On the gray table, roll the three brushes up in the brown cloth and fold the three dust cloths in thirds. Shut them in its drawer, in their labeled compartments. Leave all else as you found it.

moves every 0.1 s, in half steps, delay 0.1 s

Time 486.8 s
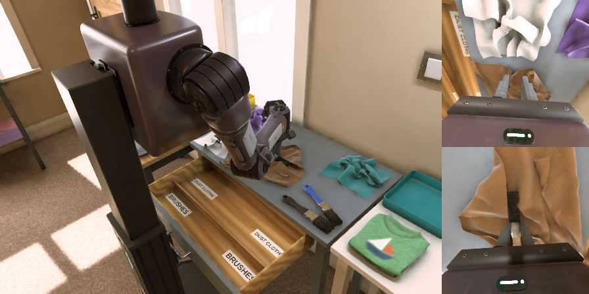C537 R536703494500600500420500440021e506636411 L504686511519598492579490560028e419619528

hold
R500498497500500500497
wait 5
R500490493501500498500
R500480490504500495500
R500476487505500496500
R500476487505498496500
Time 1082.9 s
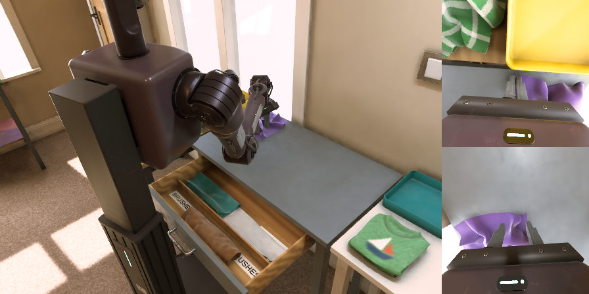C537 R528695534501600501420501440045e500653448 L500704570503600502579497561002e431644513

hold
hold
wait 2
R499504498
R500510500498500501500
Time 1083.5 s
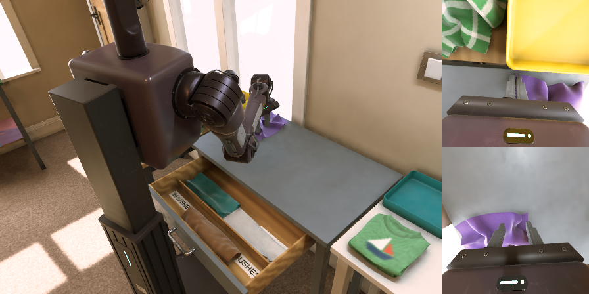C537 R528695534500600500420501440045e500653448 L500704570503600502579497561002e431644513

R501512502
R501512502
R500514500
R499514498
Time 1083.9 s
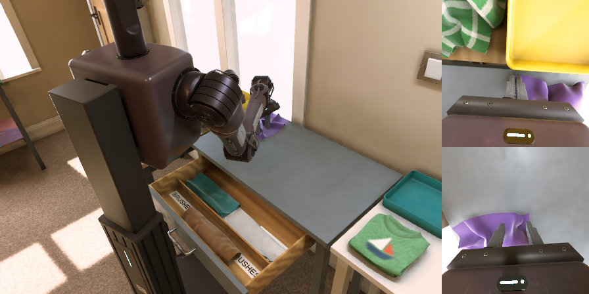C537 R528698535500600499420499440045e501652449 L500704570503600502579497561002e431644513

R499512498
R499514498
R499516498
R500514497
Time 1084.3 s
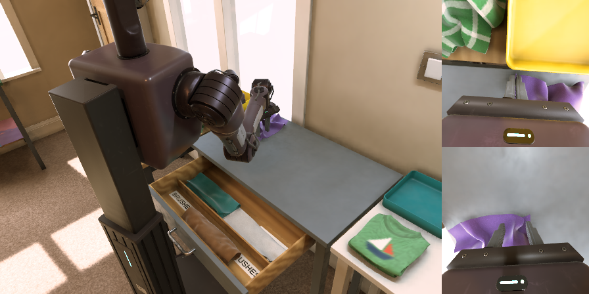C537 R528701535500600499420499440045e501652449 L500704570503600502579497561002e431644513

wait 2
R499498498
hold
R499500498
R499502498
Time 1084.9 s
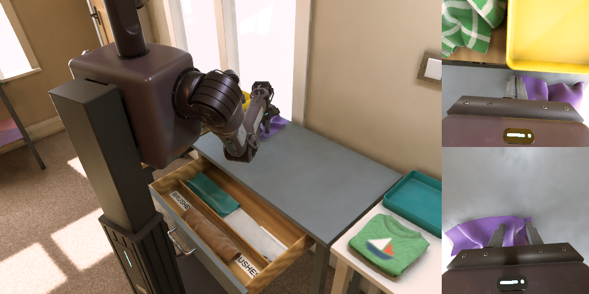C537 R529703535500600499420500440045e501652449 L500704570503600502579497561002e431644513

R499504498
R499504498
hold
R499502498
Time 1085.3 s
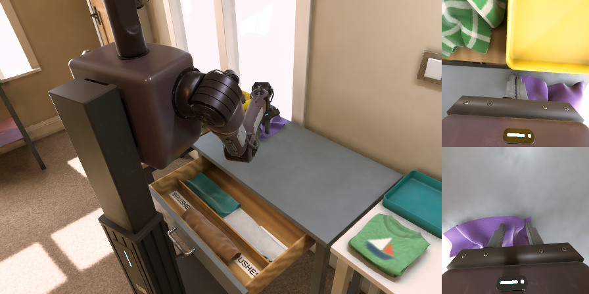C537 R528704535500600499420500440045e501652449 L500704570503600502579497561002e431644513

hold
R499504498
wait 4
R500504497501500502540
R500504497501500502540
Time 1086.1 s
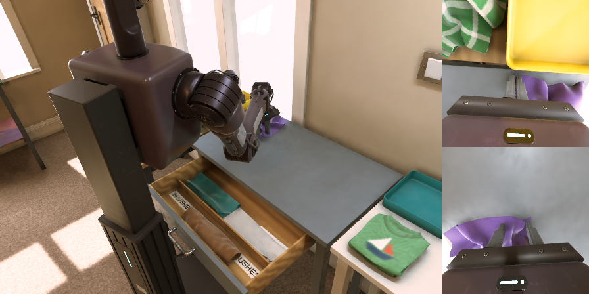C537 R528704535500600500420500440045e501652449 L500704570503600502579497561002e431644513

R499502498498500501540
R499502498498500501540
R499504498500500500540
R499504496500500500528
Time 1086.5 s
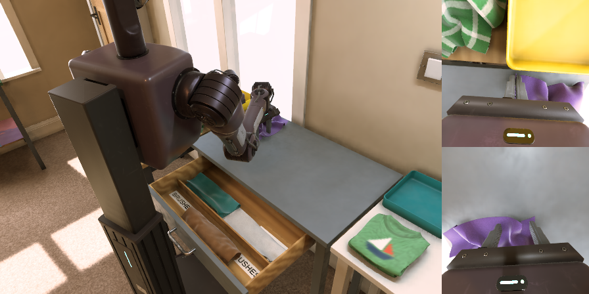C537 R528704535499600499420499440067e501652449 L500704570503600502579497561002e431644513

R499502496
hold
hold
hold
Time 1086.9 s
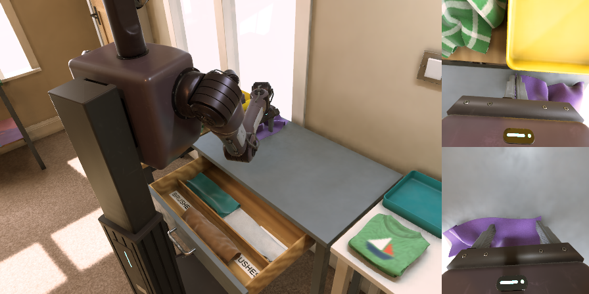C537 R528704535500600499420500440088e501652449 L500704570503600501579497561002e431644513

hold
R501504497
hold
R500502497
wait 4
R500488497
R499476496
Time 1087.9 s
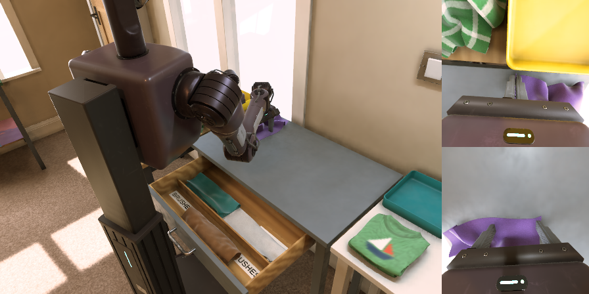C537 R529703535500600499420499440088e501652449 L500704570503600501579497561002e431644513

R499470498
R498472497502498499500
R499480498
R500494497500500500500
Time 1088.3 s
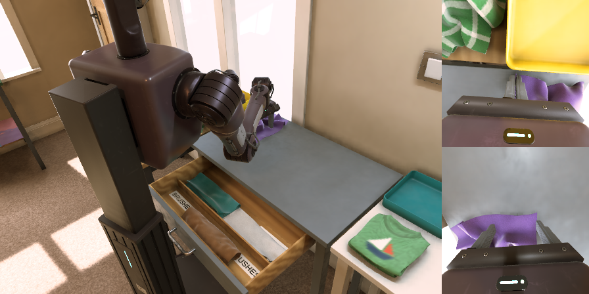C537 R528698535500600500421500439088e500652449 L500704570503600502579497561002e431644513

hold
R499498498
hold
hold
R495498493502500499496
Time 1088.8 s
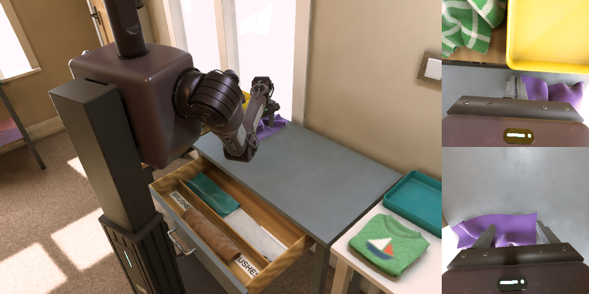C537 R529698535500600500420500439088e501652449 L500704570503600502579497561002e431644513

R490498490
R488498486
R488498486502500499500
R488498486
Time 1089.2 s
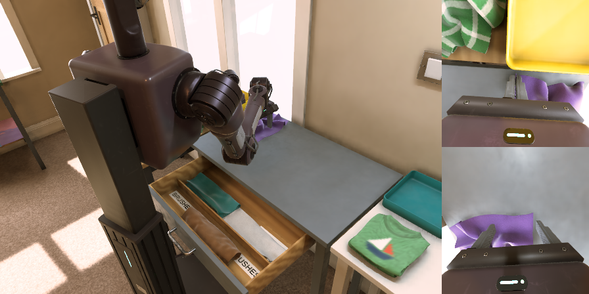C537 R527697533500600501420501439084e499653447 L500704570503600502579497561002e431644513

R489498488502500499496
R489498488
R488498486500500497496
R489496488
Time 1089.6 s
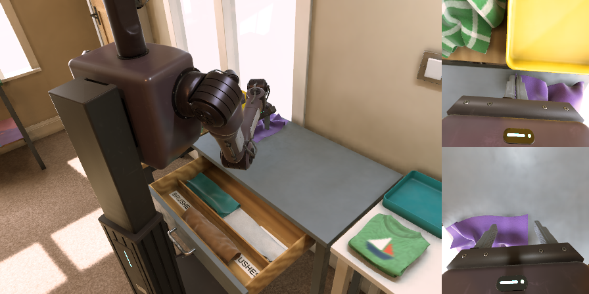C537 R524697530502600502421503439076e498656443 L500704570503600502579497561002e431644513

R489498488502502499496
R489502491
R492504491502500499496
R494506492
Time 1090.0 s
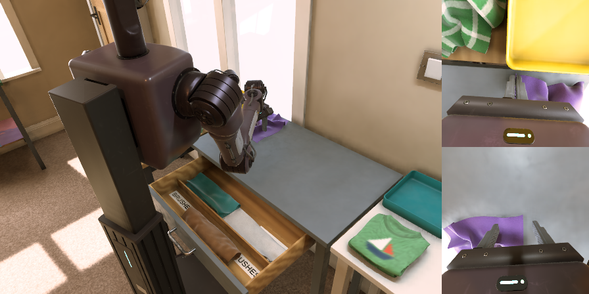C537 R522697529503600503420504440068e497657441 L500704570503600502579497561002e431644513

R494506492500500500496
R497508495
R499510498500500500496
R499512498
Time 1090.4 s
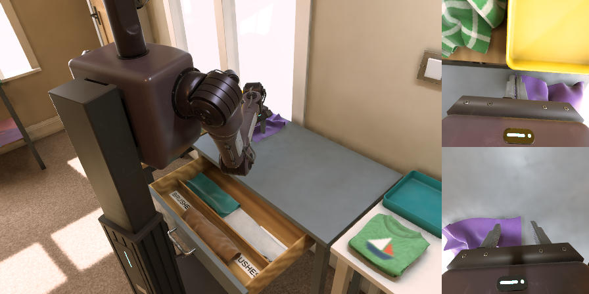C537 R521699528503600503420504440060e497658439 L500704570503600502579497561002e431644513

R499510498500500500496
R499506498
R499500498502500499496
hold
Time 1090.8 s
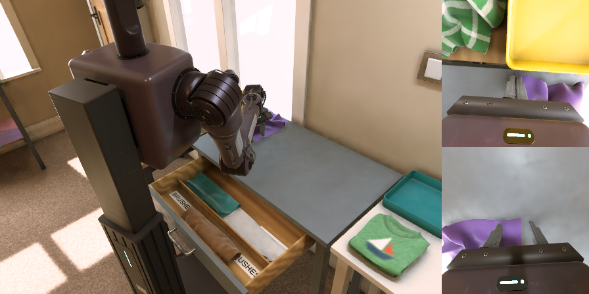C537 R521701528503600503420504440052e497658439 L500704570503600502579497561002e431644513

R499498498500500500496
hold
R499498498500500500496
hold
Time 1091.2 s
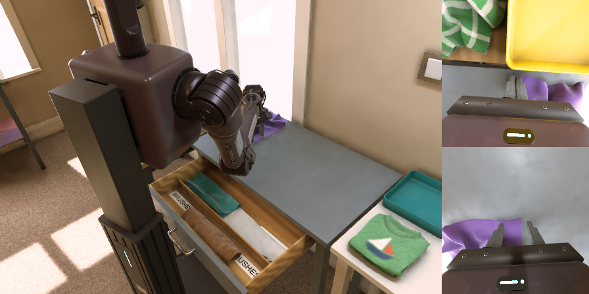C537 R521701528503600503420504440044e497658439 L500704570503600502579497561002e431644513

R500500497500500500496
hold
R499498498500500500496
R500498497
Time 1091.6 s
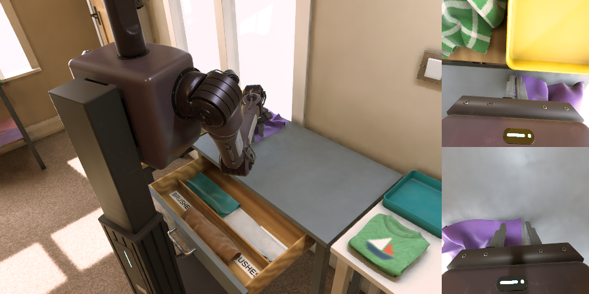C537 R521702528503600503420504440036e497658439 L500704570503600502579497561002e431644513

R502500496
R501502494499498498500
R501502494
R500502497
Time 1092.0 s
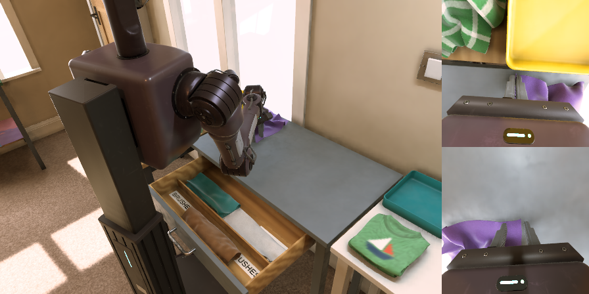C537 R522702527504600502421504439036e497658438 L500704570503600502579497561002e431644513

R500502497
R499502498
R499502498
hold
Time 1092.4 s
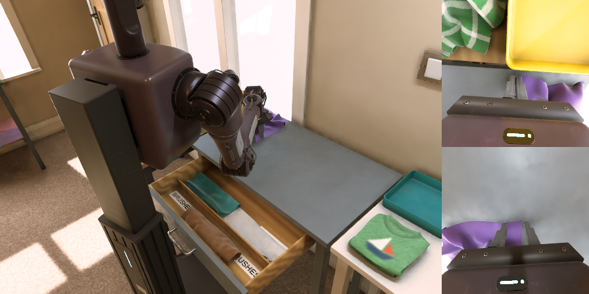C537 R522703527504600502421504439036e497658438 L500704570503600502579497561002e431644513

R499500498
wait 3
R499500498
R499502498
hold
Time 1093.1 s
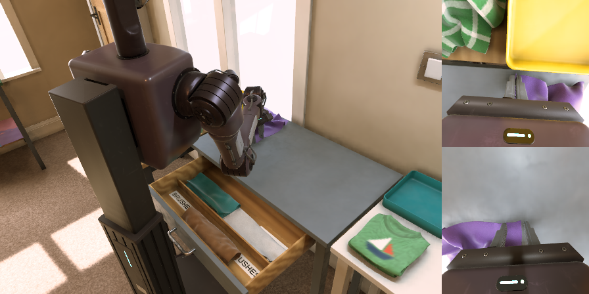C537 R522703527504600502421504439036e497658438 L500704570503600502579497561002e431644513

hold
R500502497
hold
hold
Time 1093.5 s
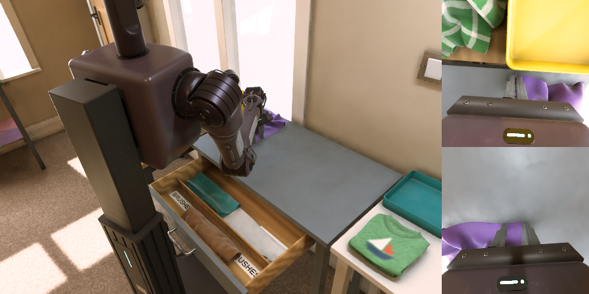C537 R522704527504600502421504439036e497658438 L500704570503600502579497561002e431644513

R499500498
R499502498
R499502498
hold
hold
R499502498500500500497
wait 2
R499502498502500499496
R499502498502500499508
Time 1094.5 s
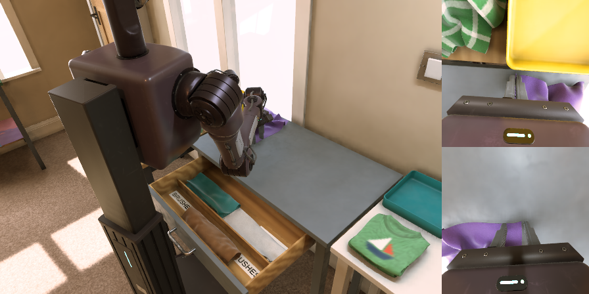C537 R522704527503600502421504439036e497658438 L500704570503600502579497561002e431644513

R499502498500500500497
hold
R499504498
R499504498500500500497
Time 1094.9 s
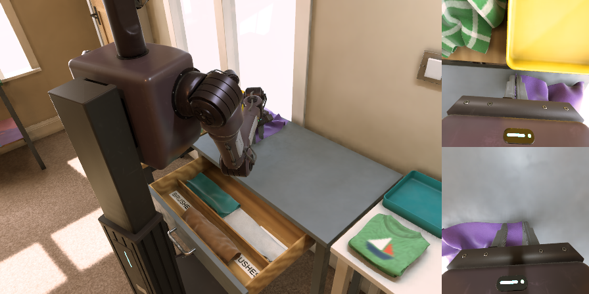C537 R522704527503600503421504439029e497658438 L500704570503600502579497561002e431644513

hold
R500504497500500500497
hold
R500504497500500500497
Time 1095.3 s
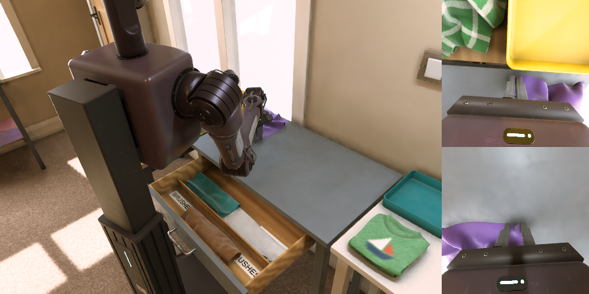C537 R522704527503600503421504439023e497658438 L500704570503600502579497561002e431643513

hold
R498504497499500498497
hold
R499504496498500501497
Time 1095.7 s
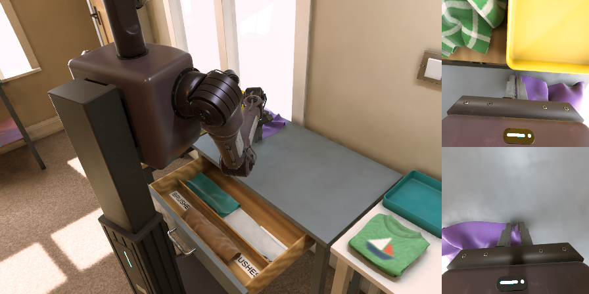C537 R522704527504600503421505439017e498658438 L500704570503600502579497561002e431643513

hold
R498504497500502500497
hold
R499504496498500501497
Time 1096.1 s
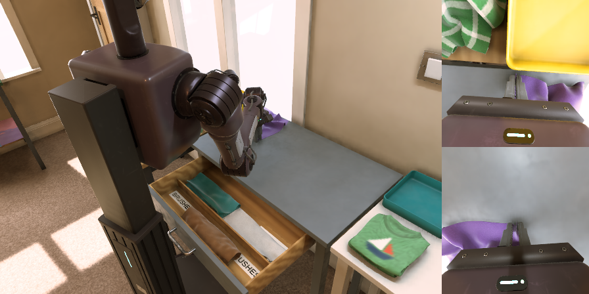C537 R522704528504600503420505440012e497658438 L500704570503600502579497561002e431644513

hold
R498504497498500501497
hold
hold
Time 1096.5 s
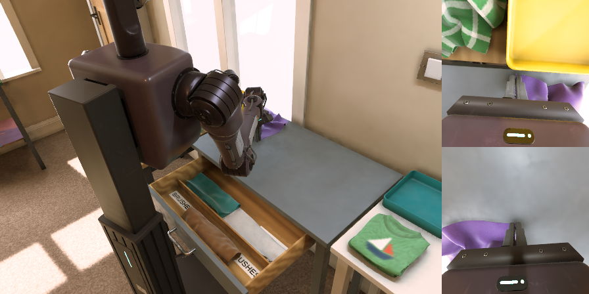C537 R522704528504600503420505440002e497658438 L500704570503600502579497561002e431644513

hold
hold
R498506494500500500497
hold
hold
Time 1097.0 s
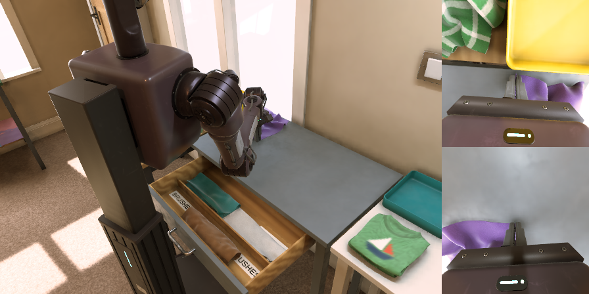C537 R522704528504600504420505440002e497658438 L500704570503600502579497561002e431644513

R498506497497500500505
hold
hold
hold
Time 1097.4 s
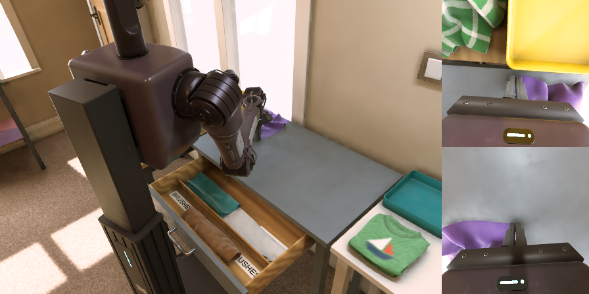C537 R522704528504600503420505440002e498658438 L500704570503600502579497561002e431644513

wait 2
R499502496 L499494498
R499490496e500482503 L499482498e501480504
R498472497e500464503 L499468498e501462504
R498452497e501454504 L499452496e502452503
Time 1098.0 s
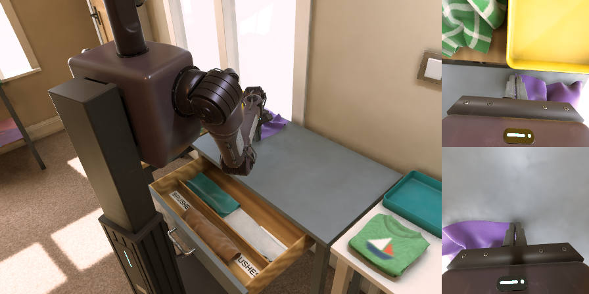C537 R522702527504600502420505440002e497657438 L500701571503600501579497561002e431642513

R498444497e501454504 L497444495e502452503
R499448498e500454507 L498448497e503452505
R499454498e500456507 L499456498e503452505
R499458498e501458504 L499458498e502454506
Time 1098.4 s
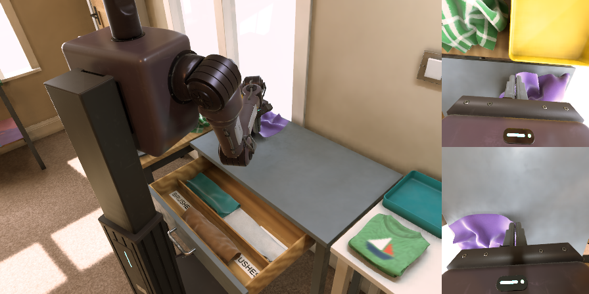C537 R522690527504600502420505440002e497645438 L500689570503600501579497561002e431631512

R499462498e501458504 L501460497e502454506
R501468497e502458503 L498468497e500454507
R499480498e502466503 L498480497e500462507
R499494498
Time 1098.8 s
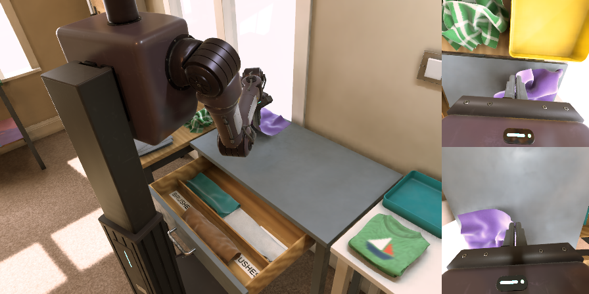C537 R522683527504600502420505440002e497637438 L500683570503600502579497561002e431623513

hold
hold
hold
hold
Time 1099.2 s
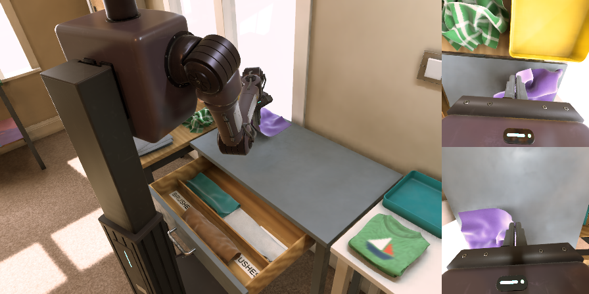C537 R522684527504600502420505440002e498637438 L500683571503600501579497561002e431622513

R500494497502498499500 L499494496502500499500
R514476500509494492500 L502476496509496492500
R531458503516492484500 L502458496516492481500
R537448504518490480500 L501450494520490479500
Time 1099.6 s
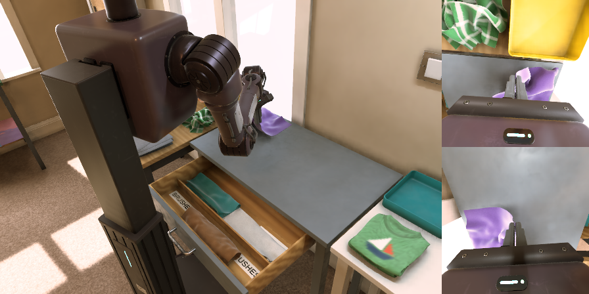C537 R524680528508599507422511438002e498637437 L500679570507600506578490562002e430624511

R537446504520490479500 L501448494520490479500
R538446505520490479500 L502448496520490479500
R536446506520490479500 L503448498520490479500
R536446506520490479500 L503448498518490477500
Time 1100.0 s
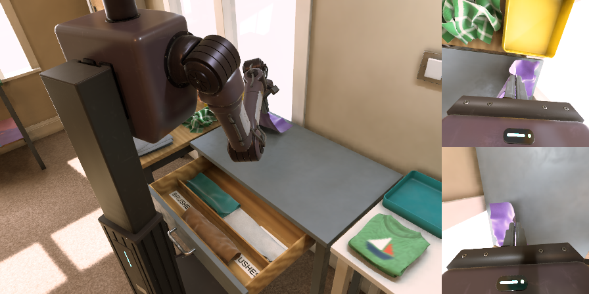C537 R534667529524594524432534435002e507638429 L501667570524594524568466565002e420633504

R537446508520490479500 L503446498518490477500
R538444513521490481500 L507446500522492480500
R539444517523490481500 L513446505523490481500
R541444520525490480500 L517446507523490481500
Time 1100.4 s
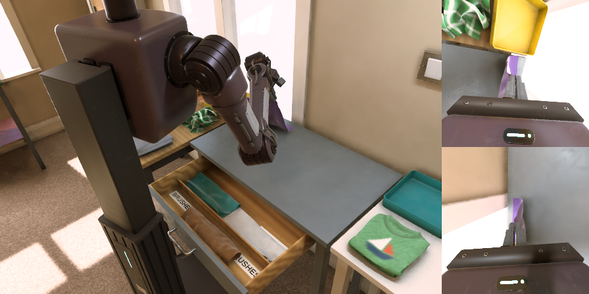C537 R541657532534586538442551437002e512637425 L503657570534586539558448563002e412635504

R542444522525490480500 L517444507524492478500
R541444520525490480500 L515442507524492478500
R538444520523490481500 L513442505523490481500
R537442518523490481500 L515442504523490481500
